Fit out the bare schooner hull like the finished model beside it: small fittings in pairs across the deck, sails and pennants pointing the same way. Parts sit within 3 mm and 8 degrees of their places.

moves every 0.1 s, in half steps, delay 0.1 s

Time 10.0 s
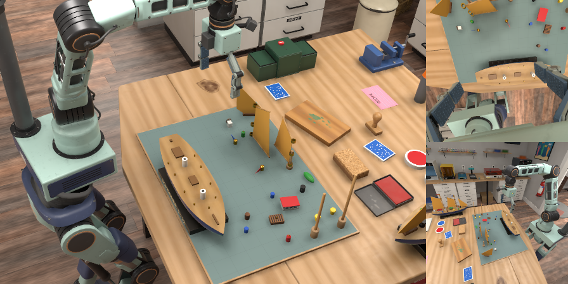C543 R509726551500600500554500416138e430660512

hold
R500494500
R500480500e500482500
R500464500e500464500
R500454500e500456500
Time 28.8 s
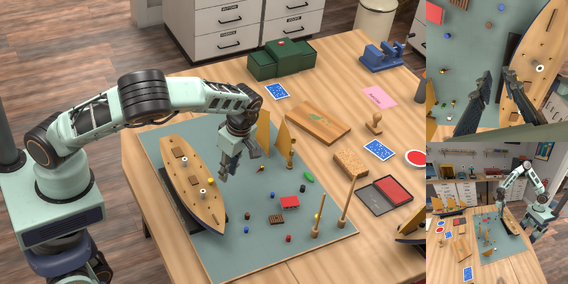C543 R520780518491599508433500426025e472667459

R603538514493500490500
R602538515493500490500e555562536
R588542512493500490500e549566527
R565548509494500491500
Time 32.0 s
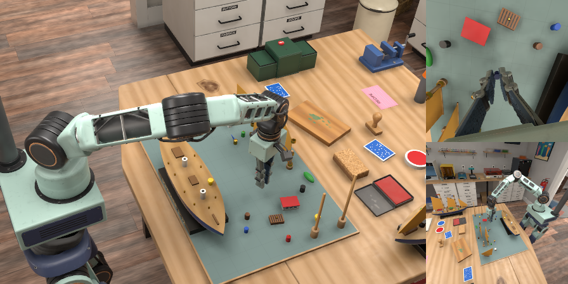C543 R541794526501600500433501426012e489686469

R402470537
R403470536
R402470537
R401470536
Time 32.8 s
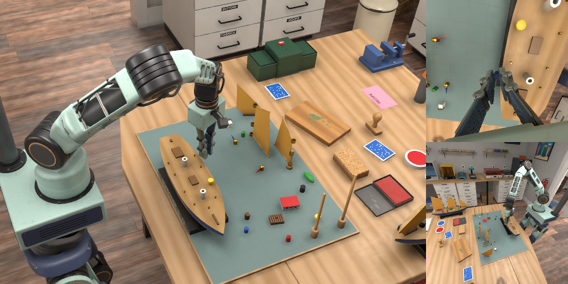C543 R499781542501600500433500426012e474663474

R467502512
R487512507
R497510503
R500504500
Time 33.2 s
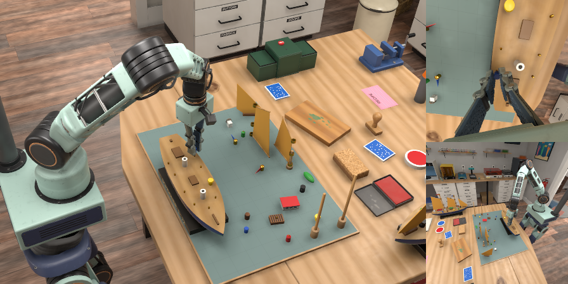C543 R493781544500600500433500426012e472660477

hold
hold
R503504500
R503506500
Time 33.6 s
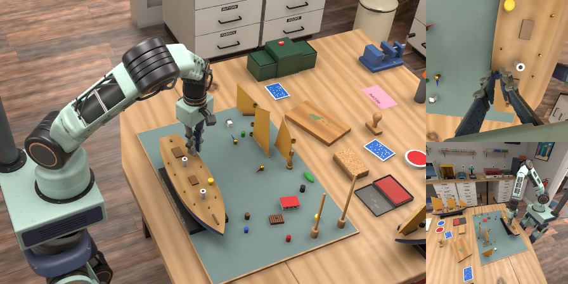C543 R493782544500600500433500426012e472660477

R501510501
R500512500
R500514500
R500512500
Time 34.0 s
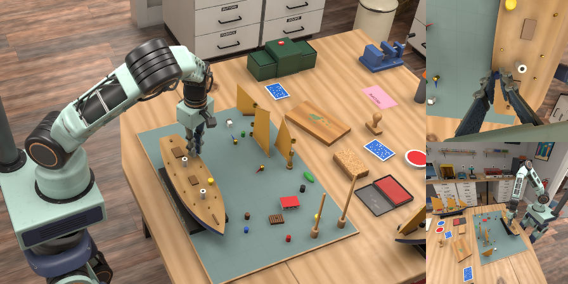C543 R493784544500600500433500426012e473661477

R500508500
hold
R500502500499500501500
hold
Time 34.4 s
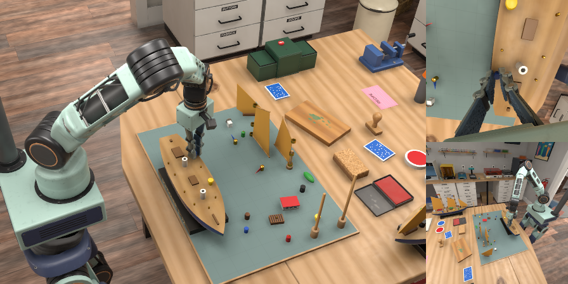C543 R493785544500600500433500426012e474662478

hold
R500502500500500500510
hold
hold
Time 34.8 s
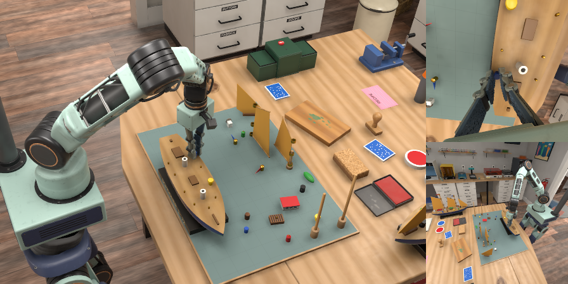C543 R493785544499600499433499426014e474662478

hold
R500496500
R500478500
R504460504499498499500
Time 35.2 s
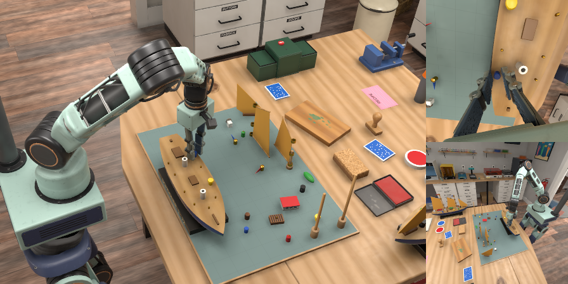C543 R493785544499600499433499426022e474662478

R517452520499490496500
R535456541499480496500
R555484561496470496500
R563516573494464494500
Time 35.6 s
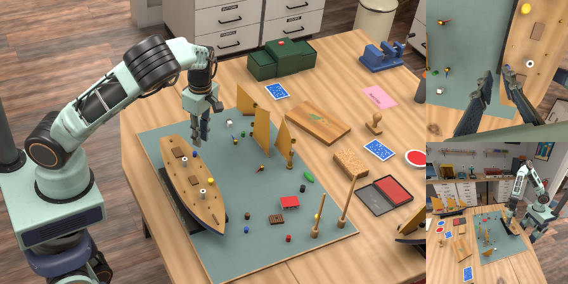C543 R499775550502600498441500419022e472660479

R567534580496462493500
R567540580497460491500
R567542577499460490500
R567544577500462489500
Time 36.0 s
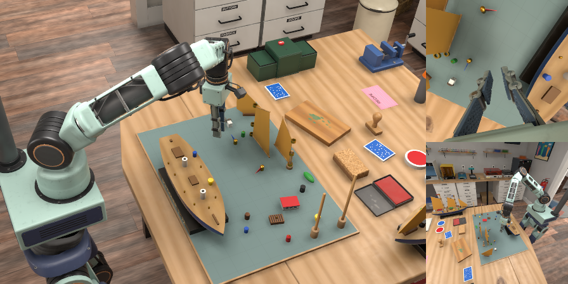C543 R513782567507600496467499405022e484673492

R567542577500462489500e538578550
R566542576500462489500e533582548
R557540567502468490500
R543532553503474492500
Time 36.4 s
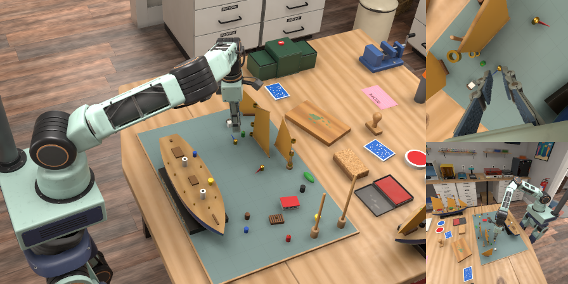C543 R527791583514599498494499400022e492690505

R528526531503484494500
R514522511501492496500
R504512504
hold
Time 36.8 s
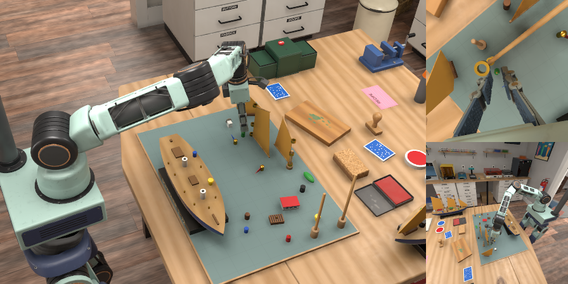C543 R533797589517599500505499400022e494697511

hold
hold
R500518500
R500536500
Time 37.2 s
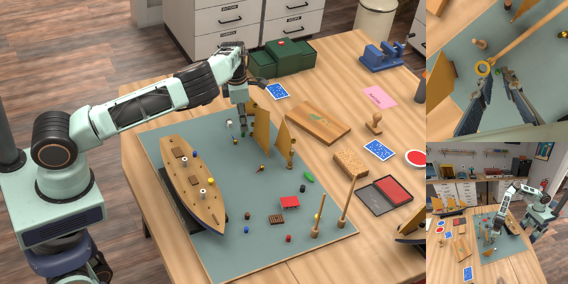C543 R533797589518598501505500400022e494698511

R500542500
R500532500
R500518500
hold
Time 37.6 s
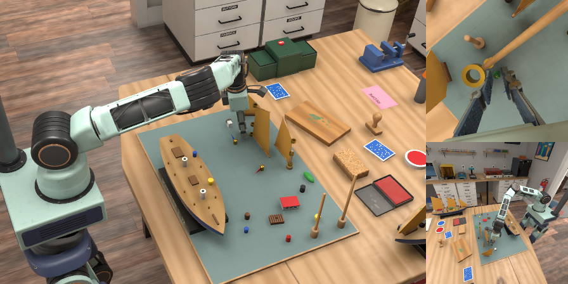C543 R533805589518598500505500400022e495702512

R500500500
R500500500500500500478
hold
R500500500
hold
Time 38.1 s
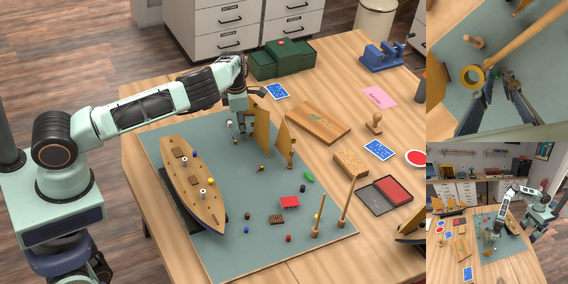C543 R533805589518598501505500400014e495702513

hold
hold
hold
hold
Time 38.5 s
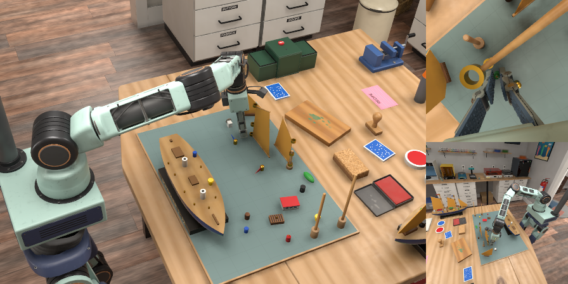C543 R533805589518598501505500400012e495702513

R500480500
R499456499
R497426491500498500500
R495408483
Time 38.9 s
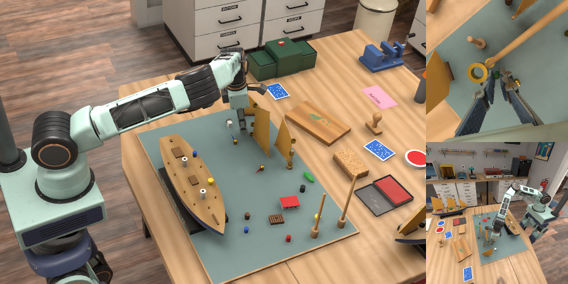C543 R533800589518598501505500400012e494699512

R489402472500496503500
R483408457500492503500
R477420439499490501500
R470436426499488501500
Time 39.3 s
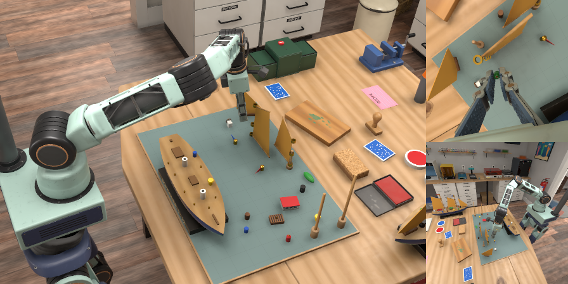C543 R530780583518598502509500400012e491686502

R466454416500486500500
R463468408499486501500
R460482405499486501500
R459494403500484503500
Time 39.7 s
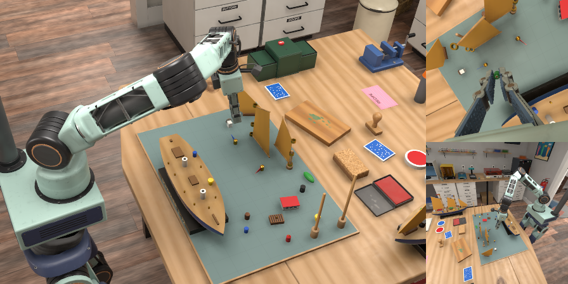C543 R523769565518598504519500402012e485674483

R460502402500484503500
R460506402499484501500
R460510405499484501500e454492413
R460510405499484501500e450498412
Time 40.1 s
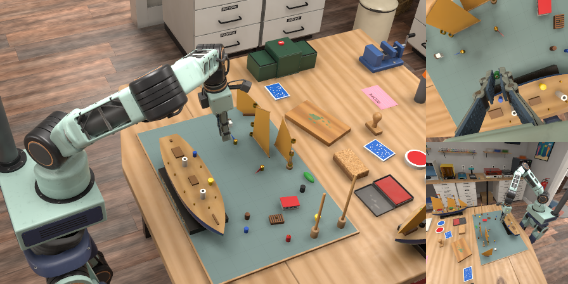C543 R513769544517598506531500405012e474667463

R461510401499484501500e443500410
R460510402499486501500e437504413
R460512405500486503500
R461512403499484501500
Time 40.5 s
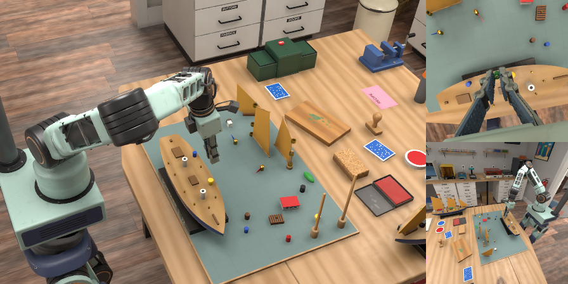C543 R504771522516598508542500409012e462667443

R463514405499484501500
R464518412500486500500e424526431
R471528433499490501500e447526449
R481536457499494501500e476520473
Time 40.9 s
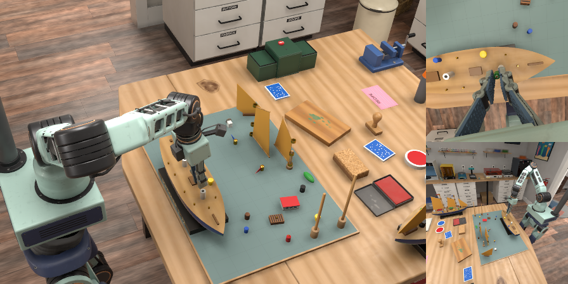C543 R496774502515598510552501415012e444672426

R493534482e500512492
R500524494
R500514500
hold
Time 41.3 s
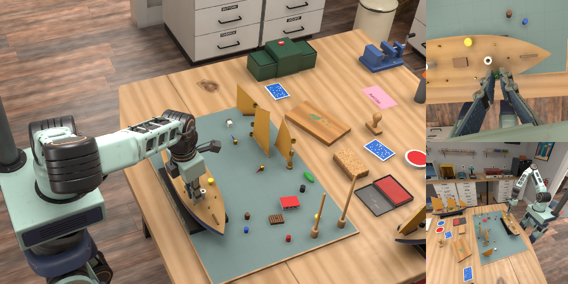C543 R493781496514599510555501416012e442675422

hold
hold
R499504499499500499500
R499508499
R500512500
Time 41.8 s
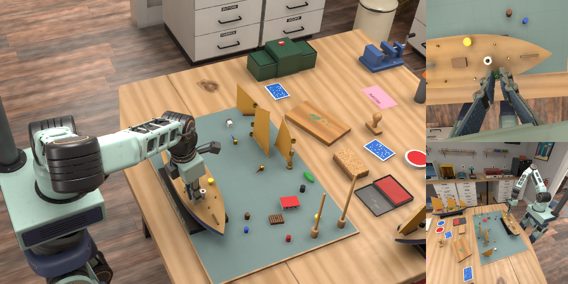C543 R493782496514598509554500416012e442675422

R500514500
R500514500
R500514500
hold
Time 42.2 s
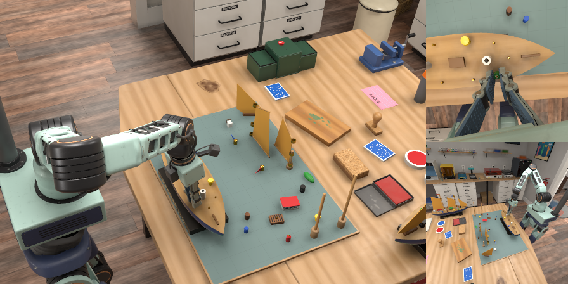C543 R493785496515598509554500416012e444675423

R500504500
hold
hold
R500500500
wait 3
R500500500500500500510
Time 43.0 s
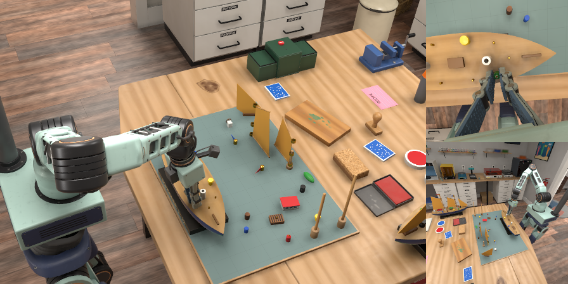C543 R493785496515598509554500416012e444675423

R500500500500500500509
hold
hold
R500492500
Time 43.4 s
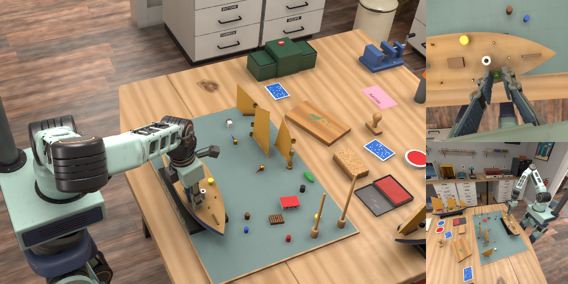C543 R493785496515598509554500416021e444675423

R500474500
R507460490
R523460469500504500500
R542472451500506500500e473510481
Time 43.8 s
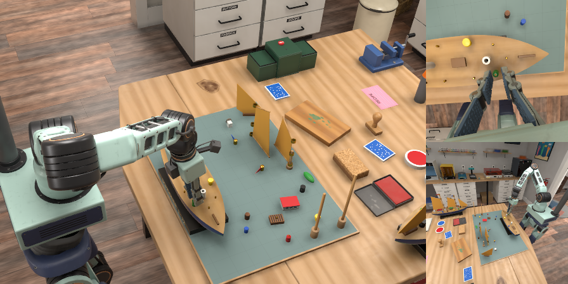C543 R494779495515598509554500416021e440673422

R561494437500508500500e492526477
R577514436500510500500e514530486
R592524451500510500500e544530499
R604526474497512500500e569532511
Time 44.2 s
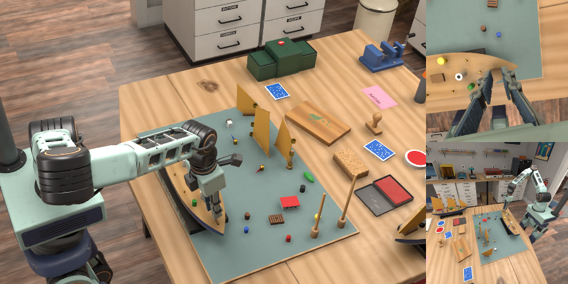C543 R508779481515598509548501413021e438678418

R608524495499512499500
R610524507499512499500
R607524510499512499500
R609524511499512499500
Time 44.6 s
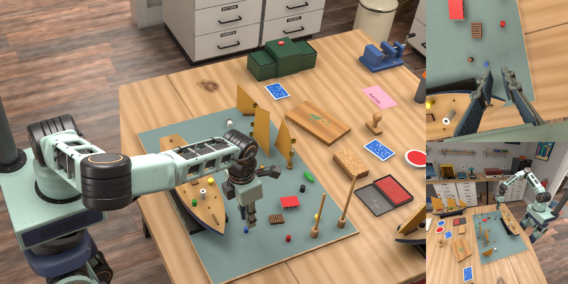C543 R532784480515599507541501409021e455686422

R609526511500512497500
R600532511500510497500
R578540508500508497500
R552542508500506497500
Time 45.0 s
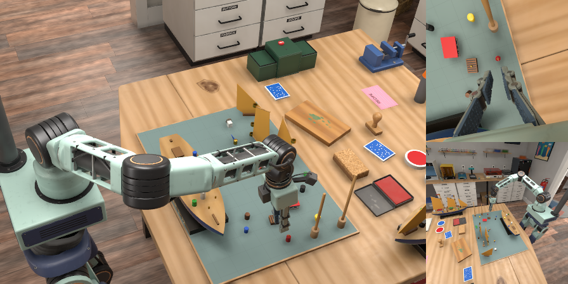C543 R554790481515599506533501406021e472695431

R527536505e522506523
R508522503
R501508501
hold
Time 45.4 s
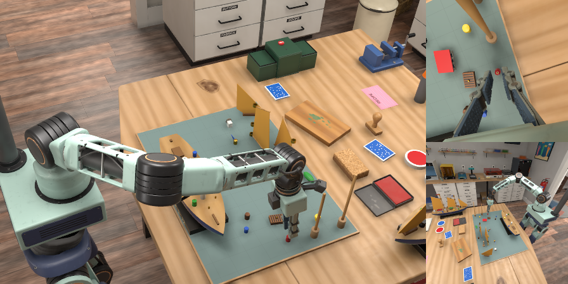C543 R559797482516599506532501405021e477698435

hold
hold
R500518500
R500536500
R501540501497502500500
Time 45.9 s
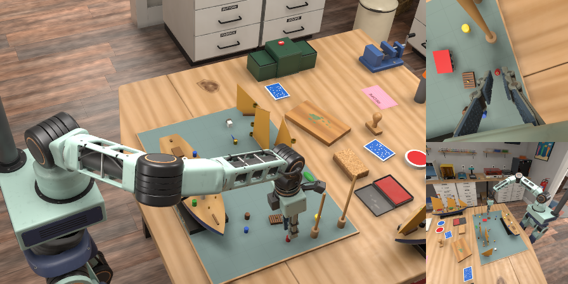C543 R559798482516598506532501405021e478699435

R500532500
R499518501500500500500
R500506500
hold
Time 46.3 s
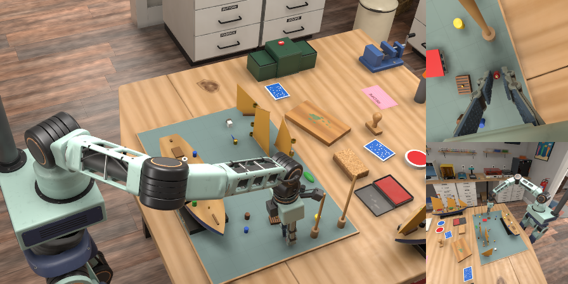C543 R559805482516599505531500405021e479702436

R500500500500500500479
hold
hold
hold
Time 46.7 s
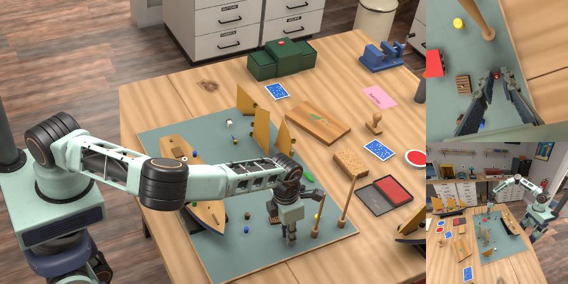C543 R559805482516599505531500405014e479702436

hold
hold
hold
hold
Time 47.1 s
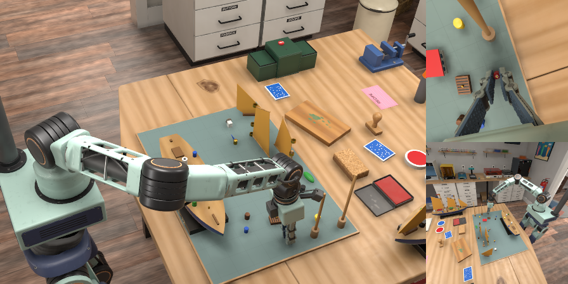C543 R559805482516599505531500405012e479702436

R499486501
R490474504
R466466514
R442466523
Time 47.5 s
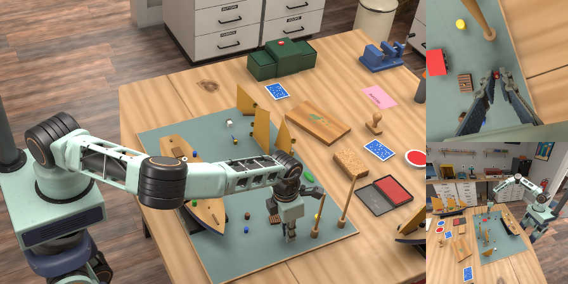C543 R558802482516599505531500405012e478700436

R425462529
R415460533
R411460534
R411460534
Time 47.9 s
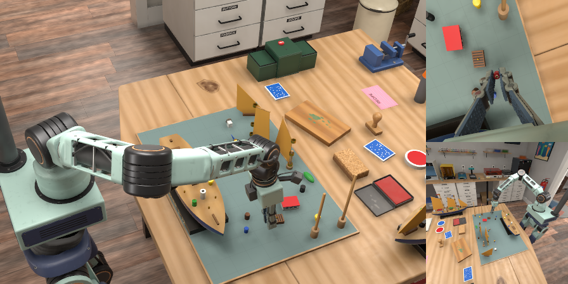C543 R543794489517598505531499405012e471689434

R412460533
R412460536
R415462536
R422466532
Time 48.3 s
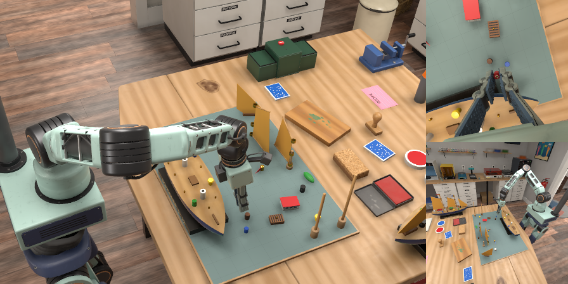C543 R523786496517598505531499405012e461676434

R435474525e469470503
R450484521e480482500
R473500512
R491512506
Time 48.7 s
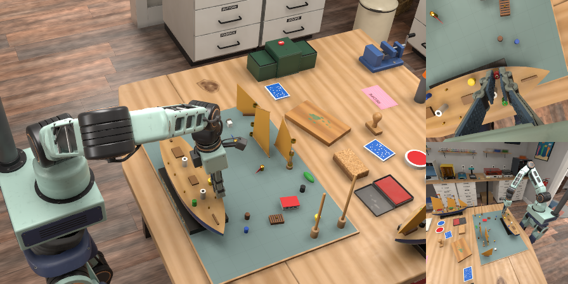C543 R509780502517598505531499405012e455668436

hold
R500504500
hold
R500500500
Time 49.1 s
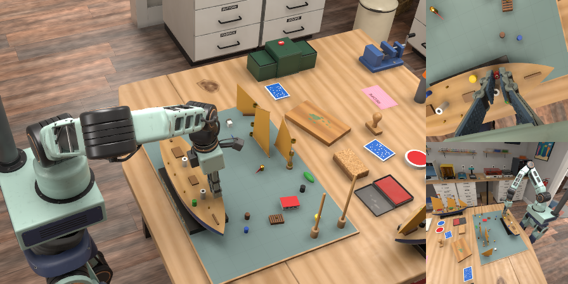C543 R508782503516599505531500405012e455668436

hold
R500504500499500499500
R500510500
R500512500499500499500
R500512500
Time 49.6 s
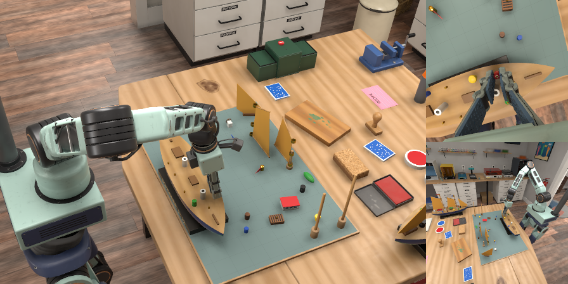C543 R508783503517598504531499405012e456668437

R499512501
R500512500
R500506500
hold
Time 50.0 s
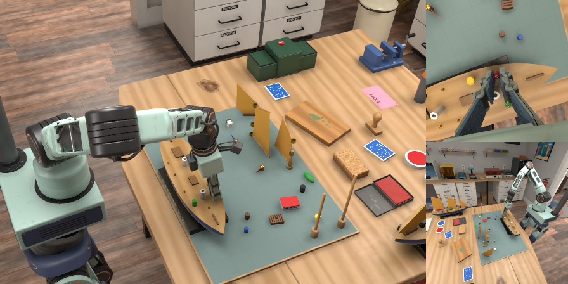C543 R508785503517598504531499405012e457669437

hold
R500500500
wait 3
R500500500500500500510
R500500500500500500509
hold
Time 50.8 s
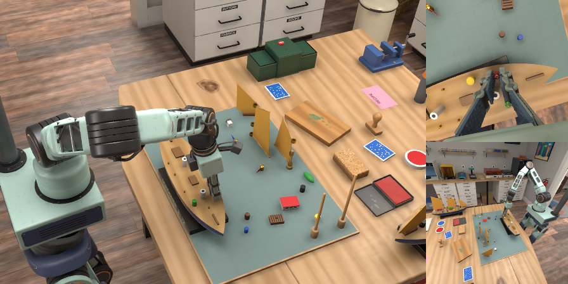C543 R508785503517598504531499405012e457669437

hold
R500494500
R500476500
R507462499
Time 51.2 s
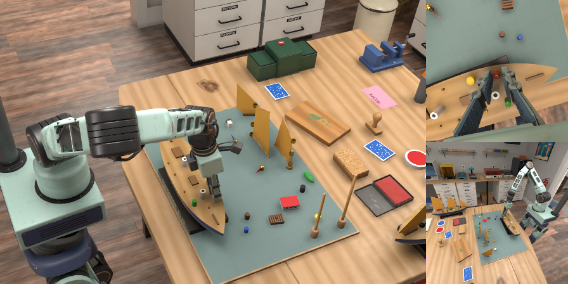C543 R508785503517598504531499405021e457669437

R527466499500502503500
R552484496499506507516
R579512495498508510500
R593536495498510510500
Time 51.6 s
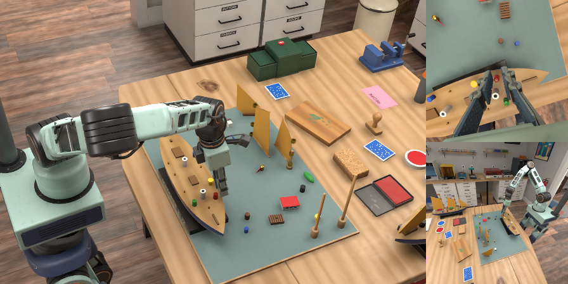C543 R513778502515599503529499404023e457669437

R598546494496510510500
R598546494496510510500
R596546495497510508500
R592544494499508507500
